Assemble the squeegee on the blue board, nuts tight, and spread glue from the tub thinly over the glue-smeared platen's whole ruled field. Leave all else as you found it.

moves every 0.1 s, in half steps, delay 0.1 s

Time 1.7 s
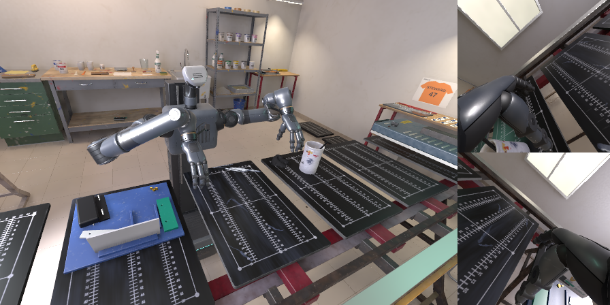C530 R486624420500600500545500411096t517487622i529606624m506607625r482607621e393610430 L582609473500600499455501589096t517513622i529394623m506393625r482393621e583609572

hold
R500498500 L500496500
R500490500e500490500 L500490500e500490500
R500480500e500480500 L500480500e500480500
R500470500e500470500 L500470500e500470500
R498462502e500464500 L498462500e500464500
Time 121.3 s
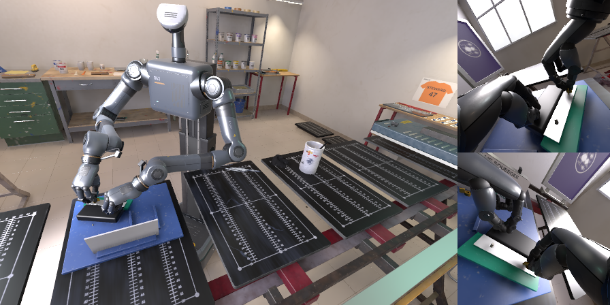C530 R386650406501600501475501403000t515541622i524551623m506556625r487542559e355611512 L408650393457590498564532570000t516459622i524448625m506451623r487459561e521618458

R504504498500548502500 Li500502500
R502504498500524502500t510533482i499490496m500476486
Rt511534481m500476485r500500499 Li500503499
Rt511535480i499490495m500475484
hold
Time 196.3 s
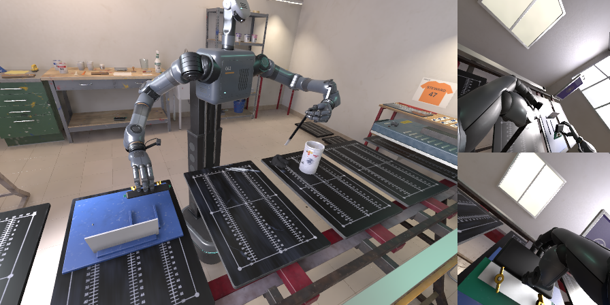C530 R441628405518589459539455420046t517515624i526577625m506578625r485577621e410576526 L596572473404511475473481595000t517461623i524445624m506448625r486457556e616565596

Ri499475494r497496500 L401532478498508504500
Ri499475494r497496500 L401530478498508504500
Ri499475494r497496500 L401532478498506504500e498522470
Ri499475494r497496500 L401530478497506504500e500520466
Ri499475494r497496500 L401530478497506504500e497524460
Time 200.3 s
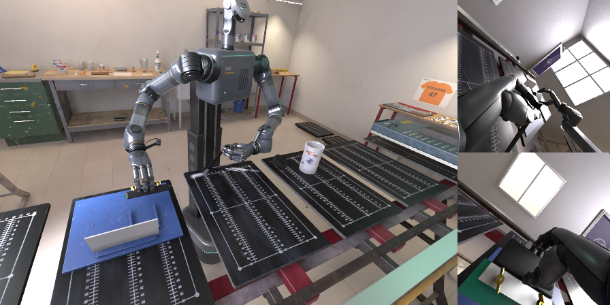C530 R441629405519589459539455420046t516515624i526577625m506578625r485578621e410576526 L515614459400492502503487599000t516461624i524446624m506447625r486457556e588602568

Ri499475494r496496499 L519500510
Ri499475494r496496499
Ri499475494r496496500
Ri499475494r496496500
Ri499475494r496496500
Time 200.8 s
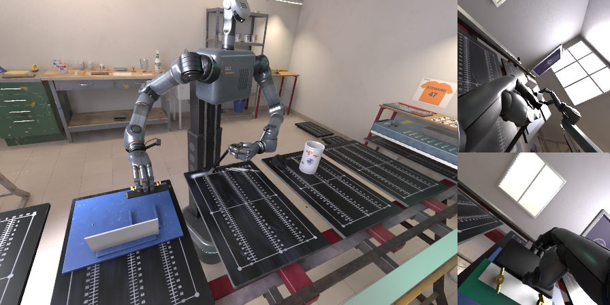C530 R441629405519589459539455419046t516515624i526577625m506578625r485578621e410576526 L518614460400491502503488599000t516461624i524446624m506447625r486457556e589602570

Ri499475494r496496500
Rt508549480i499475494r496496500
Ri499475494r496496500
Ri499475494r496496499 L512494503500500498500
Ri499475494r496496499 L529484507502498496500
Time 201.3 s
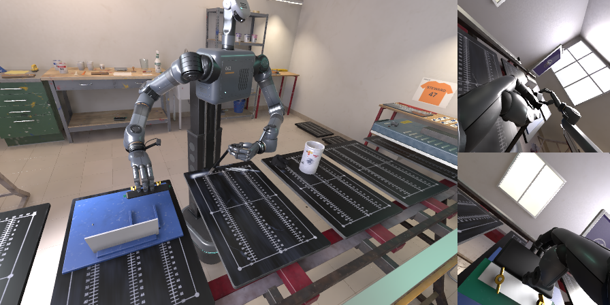C530 R441629405518589459539455419046t516515624i526577625m506578625r485578621e410576526 L519614461400491502503488599000t516461624i524446624m506447625r486457556e589601570

Ri499475494r496496499 L554472510503496494500
Ri499475494r496496500 L574462513503494492500
Ri499475494r496497500 L587456516503492492500e555456536
Ri499475494r496497500 L591452517503492492500e553452538
Ri499475494r496496500 L593452517503492492500e545452539
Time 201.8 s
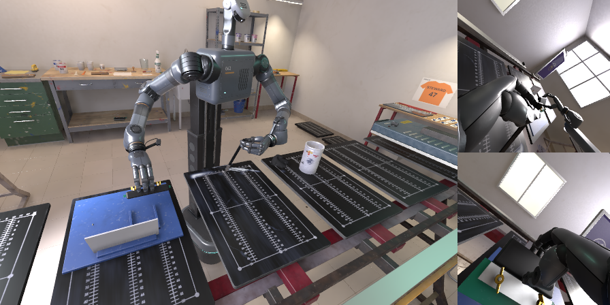C530 R441629405519589459539455420046t516515624i526577625m506578625r485578621e410576526 L537605463400498496496485599000t516461624i524446624m506448625r486457556e602591579

Ri499475494r496496500 L593452517503492494500e539454538
Ri499475494r496496500 L593452517503492494500
Ri499475494r496496500 L593452517505492491500
Ri499475494r496496500 L593452517505494491500
Ri499475494r496496500 L593452517503494492500
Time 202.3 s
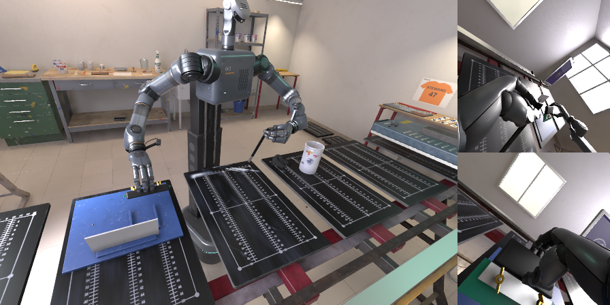C530 R441629405519589459539455420046t516515624i526577625m506578625r485578621e410576526 L562592468401507488487481597000t516461624i524446624m506448625r486457556e612578589

Ri499475494r496496499 L592454515503492492500
Ri499475494r496496499 L592454515503492492500
Ri499475494r496496499 L593452517503492492500e515456520
Ri499475494r496496500 L593452517503492492500e514454518
Ri499475494r496497500 L594452515505492491500t504475490
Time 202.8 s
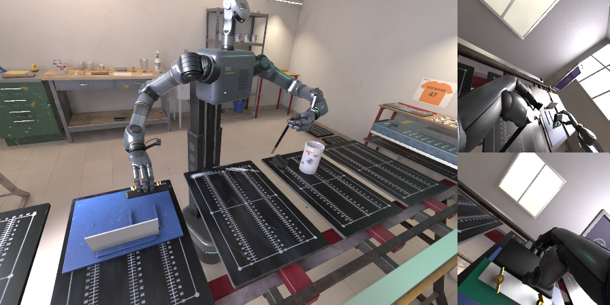C530 R441629405519589459539455420046t516515624i526577625m506578625r485578621e410576526 L588579472403516481477480595000t516461624i524446624m506448625r486457556e616566595

Ri499475494r496497500 L592452515505492491500
Ri499475494r496496500 L593452517503492492500
Ri499475494r496496500 L591456519503492492500
Ri499475494r496496500 L592460527503490490500
Ri499475494r496496500 L591470537501490490500
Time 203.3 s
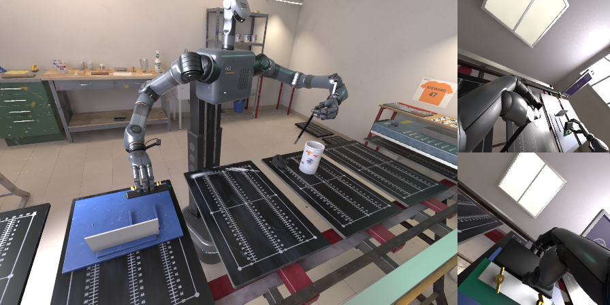C530 R441629405519589459539455420046t516515624i526577625m506578625r485578621e410576526 L613566477407525474468479592000t517461624i524446624m506448625r486457556e618557597

Ri499475494r496496500 L586480546499492490500e498476520
Ri499475494r496496499 L581488551497492488500e497478523
Ri499475494r496496499 L566492544497492490500e496486519
Ri499475494r496496499 L544498533497496494500e496490515
Ri499475494r496496500 L524500519500498496500e499494506
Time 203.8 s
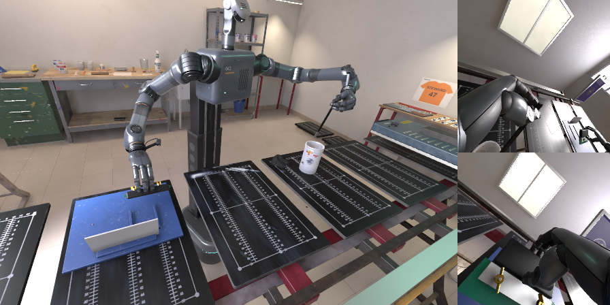C530 R441629405519589459539455420046t516515624i526577625m506578625r485578621e410576526 L634562489412533465459484590000t517461624i524446624m506448625r486457556e617552602

Ri499475494r496497500 L511500507
Ri499475494r496497500
Ri499475494r496496500
Ri499475494r496496500
Ri499475494r496496500
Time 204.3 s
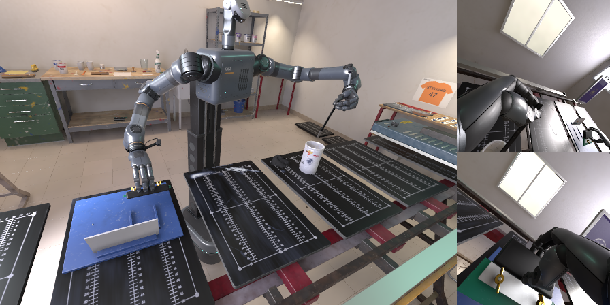C530 R441629405518589459539455419046t516515624i526577625m506578625r485578621e410576526 L637562490413534465458484589000t517461624i524446624m506448625r486457556e617552603

Ri499475494r496496500
Ri499475494r496496500
Ri499475494r496496499
Ri499475494r496496499 L500502502497500504500
Ri499475494r496496499 L500508502491498511500
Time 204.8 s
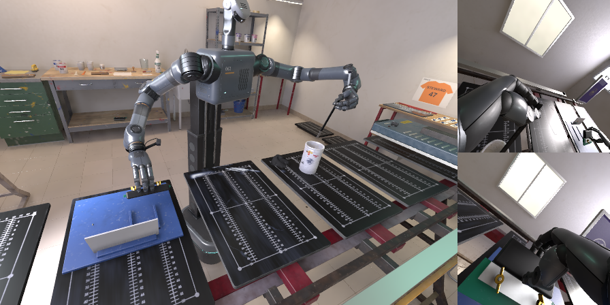C530 R441629405518589459539455419046t516515624i526577625m506578625r485578621e410576526 L636562490413534465458484589000t517461624i524446624m506448625r486457556e617553603

Ri499475494r496496500 L500530504490496513500
Ri499475494r496497500 L501558506491498511500
Ri499475494r496497500 L501580506493500507500
Ri499475494r496496500 L499590506
Ri499475494r496496500 L497594506498498500500
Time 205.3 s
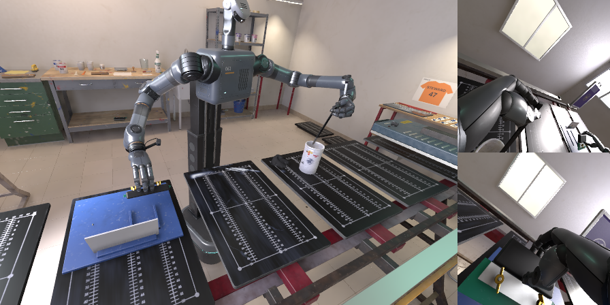C530 R441629405518589459539455420046t516515624i526577625m506578625r485578621e410576526 L636576491410523462458488590000t517461624i524446624m506448625r486457556e614564602

Ri499475494r496496500 L497594506498500498500e487536493
Ri499475494r496496500 L497592506498500498500e488534487
Ri499475494r496496500 L497588504498500498500e486536486
Ri499475494r496496499 L497576504498500498500e488532485
Ri499475494r496496499 L498554504
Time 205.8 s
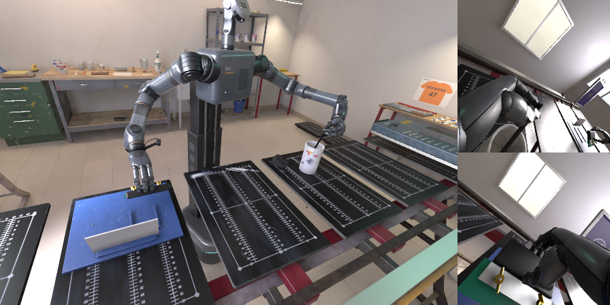C530 R441629405518589459539455420046t516515624i526577625m506578625r485578621e410576526 L636601492411523461458490590000t517461624i524446624m506448625r486457556e610574599

Ri499475494r496496499
Ri499475494r496496500 L500498502
Ri499475494r496497500 L502482500
Ri499475494r496497500 L502478500
Ri499475494r496496500 L502478500
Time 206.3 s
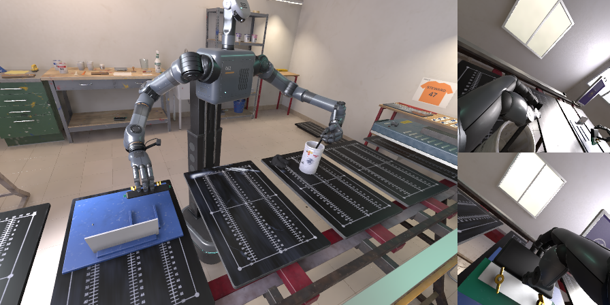C530 R441629405518589459539455420046t516515624i526577625m506578625r485578621e410576526 L636603492411523461458490590000t517461624i524446624m506448625r486457556e610574599

Ri499475494r496496500 L500480500
Ri499475494r496496500 L500480500
Ri499475494r496496500 L500480500
Ri499475494r496496499 L502480500
Ri499475494r496496499 L502480500502500500500
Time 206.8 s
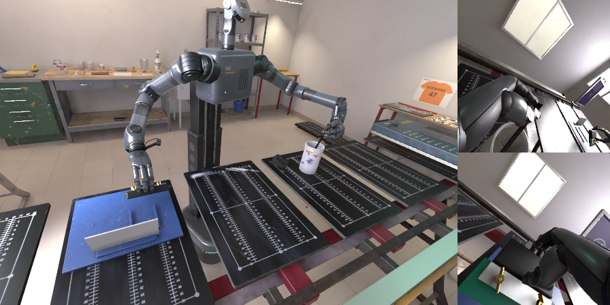C530 R441629405518589459539455420046t516515624i526577625m506578625r485578621e410576526 L636598492411523461458490590000t517461624i524446624m506448625r486457556e611572600

Ri499475494r496496499 L502478500
Ri499475494r496496500 L500474500
Ri499475494r496497500 L500470500500500502500
Ri499475494r496497500 L502468500
Ri499475494r496496500 L502468498
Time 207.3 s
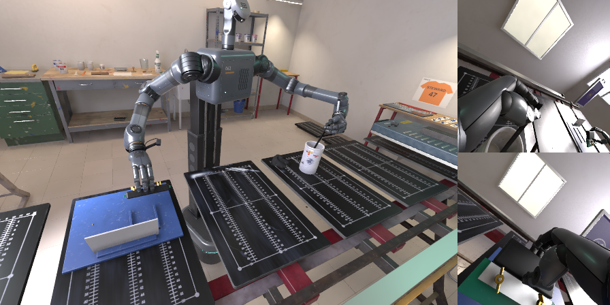C530 R441629405518589459539455420046t516515624i526577625m506578625r485578621e410576526 L636591492411523461458489590000t517461624i524446624m506448625r486457556e612569601

Ri499475494r496496500 L502466498
Ri499475494r496496500 L502466498e509478505
Ri499475494r496496500 L502468500502500500500t503475489m500514493e509478505
Ri499475494r496496500 L500470500
Ri499475494r496496499 L500470500
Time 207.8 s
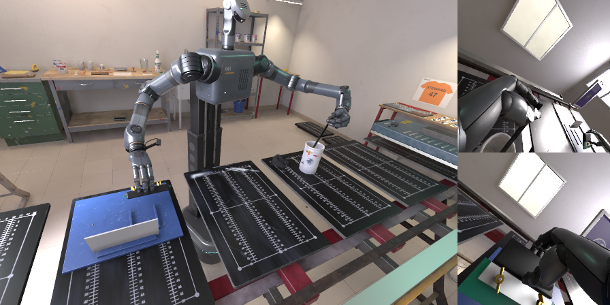C530 R441629405518589459539455420046t516515624i526577625m506578625r485578621e410576526 L636582491411523461458488590000t517461624i524446624m506448625r486457556e614564603

Ri499475494r496496499 L502478500500500502500
Ri499475494r496496499
Ri499475494r496496500
Ri499475494r496497500
Ri499475494r496497500
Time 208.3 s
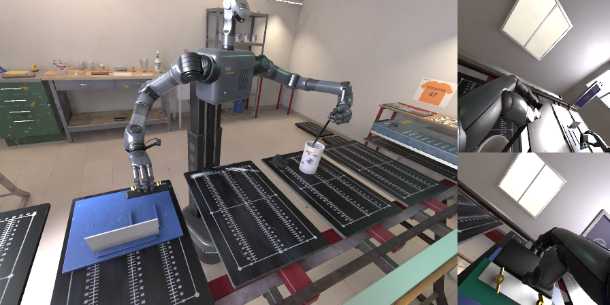C530 R441629405518589459539455420046t516515624i526577625m506578625r485578621e410576526 L636579491411523461458488590000t517461624i524446624m506448625r486457556e614563603

Ri499475494r496496500
Ri499475494r496496500
Ri499475494r496496500
Ri499475494r496496500
Ri499475494r496496500 L500488500
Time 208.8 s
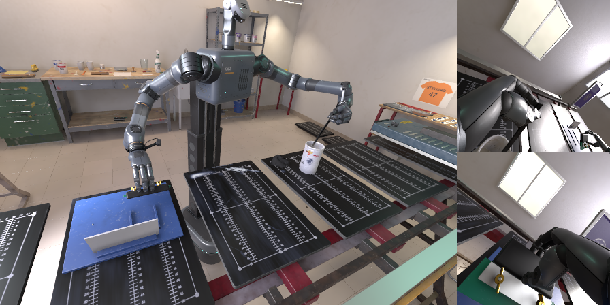C530 R441629405518589459539455420046t516515624i526577625m506578625r485578621e410576526 L636579491411523461458488590000t517461624i524446624m506448625r486457556e614564603

Ri499475494r496496499 L500466500
Ri499475494r496496499 L495442495502500500500
Ri499475494r496496499 L486424484504502502500
Ri499475494r496496500 L464436468505506505500e514474484
Ri499475494r496497500 L434476450505512511500e511494475
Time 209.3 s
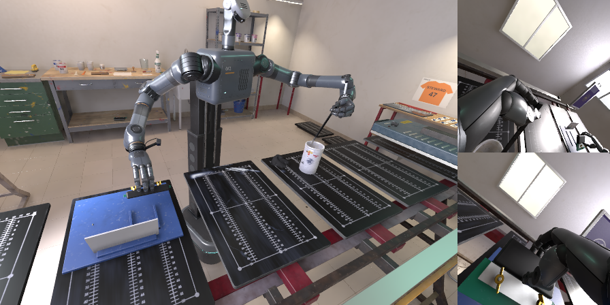C530 R441628405518589459539455420046t516515624i526577625m506578625r485578621e410576526 L634565488410523463459486590000t517461624i524446624m506448625r486457556e616558602

Rt507549480i499475494r496497500 L413510446504512514500e505516475
Ri499475494r496496500 L404526455499510512500e498524486
Ri499475494r496496500 L400532470499510508500
Ri499475494r496496500 L399534478499510506500
Ri499475494r496496500 L397534480497508506500
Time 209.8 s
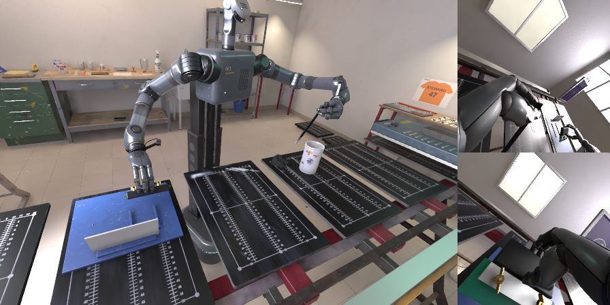C530 R441629405518589459539455419046t516515624i526577625m506578625r485578621e410576526 L609569476405514473471480594000t517461624i524446624m506448625r486457556e616563597

Ri499475494r496496499 L397536480497508504500
Ri499475494r496496499 L399538480497508504500
Ri499475494r496496499 L399538478497508504500e496524480
Ri499475494r496496500 L399536478498508504500
Ri499475494r496497500 L399534480498508504500
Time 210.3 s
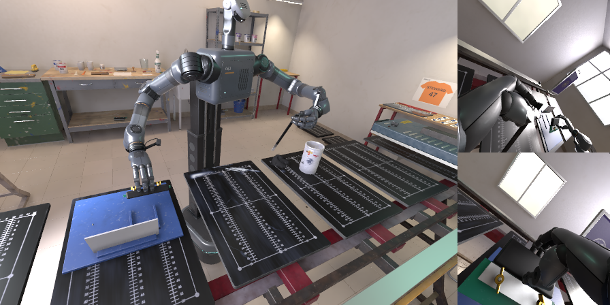C530 R441629405518589459539455419046t516515624i526577625m506578625r485578621e410576526 L580580470402509481480482596000t517461624i524446624m506448625r486457556e614571593

Ri499475494r496497500 L399536480497508506500
Ri499475494r496496500 L399536480497508504500
Ri499475494r496496500 L399536480498508504500
Ri499475494r496496500 L399536478498508504500
Ri499475494r496496500 L399536478498508504500e486528447
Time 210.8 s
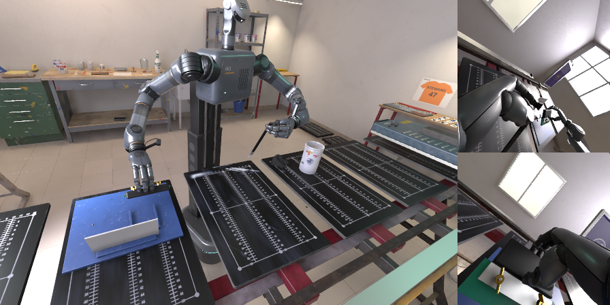C530 R441629405518589459539455419046t516515624i526577625m506578625r485578621e410576526 L552590465401504489489483598000t517461624i524446624m506448625r486457556e610581582

Ri499475494r496496500 L399536480498508504500e481528446
Ri499475494r496496499 L399536480497508504500e473532445
Ri499475494r496496499 L399536480497508504500
Ri499475494r496496499 L401536478498508504500
Ri499475494r496496500 L401536478498508504500
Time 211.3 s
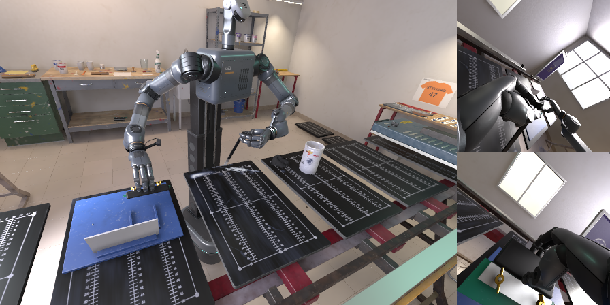C530 R441629405518589459539455419046t516515624i526577625m506578625r485578621e410576526 L524600458400499498498485599000t517461624i524446624m506448625r486457556e602591566

Ri499475494r496497500 L413536482498506504500
Ri499475494r496497500 L436538490498504502500
Ri499475494r496496500 L471538497498504500500
Ri499475494r496496500 L505536509500502500500
Ri499475494r496496500 L534526518
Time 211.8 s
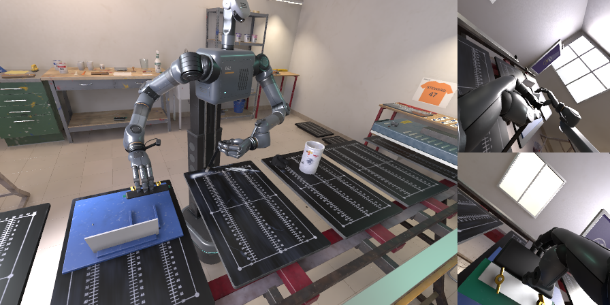C530 R441629405518589459539455419046t516515624i526577625m506578625r485578621e410576526 L507610455400496504504487599000t517461624i524446624m506448625r486457556e590599561

Ri499475494r496496500 L553514524
Ri499475494r496496500 L564506531e521494542
Ri499475494r496496499 L573500534e524490546
Ri499475494r496496499 L579500537t502475490m500515491e520490550
Ri499475494r496496499 L579500537e518488548
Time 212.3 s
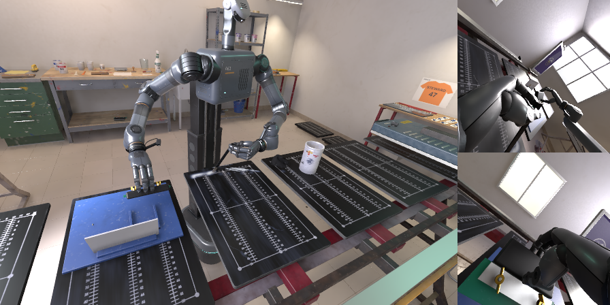C530 R441629405519589459539455420046t516515624i526577625m506578625r485578621e410576526 L523613463400496503503486599000t517461624i524446624m506448625r486457556e595598573

Ri499475494r496496500 L569500534
Ri499475494r496497500 L553500526
Ri499475494r496497500 L534500516
Ri499475494r496496500
Ri499475494r496496500
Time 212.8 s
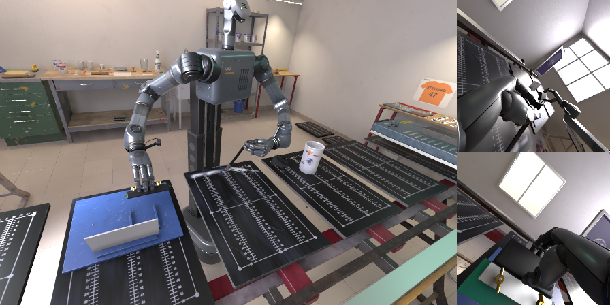C530 R441629405518589459539455420046t516515624i526577625m506578625r485578621e410576526 L538613470400496503504486599000t516461624i524446624m506448625r486457556e597596580

Ri499475494r496496500
Ri499475494r496496500
Rt508549480i499475494r496496500
Ri499475494r496496499
Ri499475494r496496499
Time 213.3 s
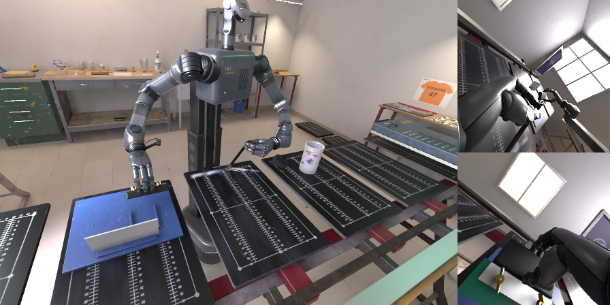C530 R441629405518589459539455420046t516515624i526577625m506578625r485578621e410576526 L538613470400496503504486599000t516461624i524446624m506448625r486457556e597596580

Ri499475494r496496499 L512492503500498498500
Ri499475494r496497500 L531482504502496498500
Ri499475494r496497500 L553468508502494496500
Ri499475494r496497500 L574454509502492496500
Ri499475494r496496500 L588448510503490494500
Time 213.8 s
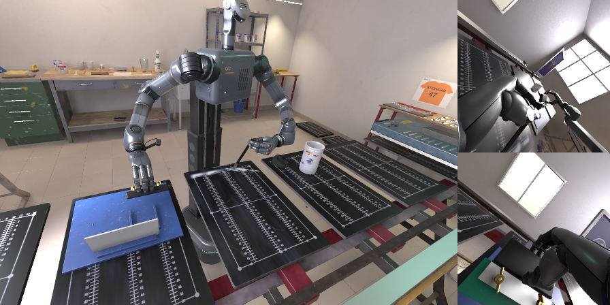C530 R441629405519589459539455419046t516515624i526577625m506578625r485578621e410576526 L546608470400498500500485599000t516462624i524446624m506448625r486457556e602591585

Ri499475494r496496500 L592444511503488494500e536452532
Ri499475494r496496500 L592442511503488494500e534450530
Ri499475494r496496500 L592444511503490494500e527454527
Ri499475494r496496500 L594444511501490494500e523456525
Ri499475494r496496500 L594444509502488496500
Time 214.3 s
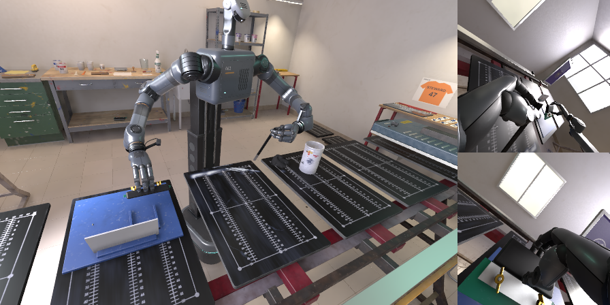C530 R441629405519589459539455420046t516515624i526577625m506578625r485578621e410576526 L571592473401505489488483598000t516462624i524446624m506448625r486457556e610578593

Ri499475494r496496499 L592444509503488496500
Ri499475494r496496499 L592444509503488494500
Ri499475494r496496499 L592444511503488494500
Ri499475494r496496500 L594444511503488494500
Ri499475494r496497500 L592444511503490494500e515460506
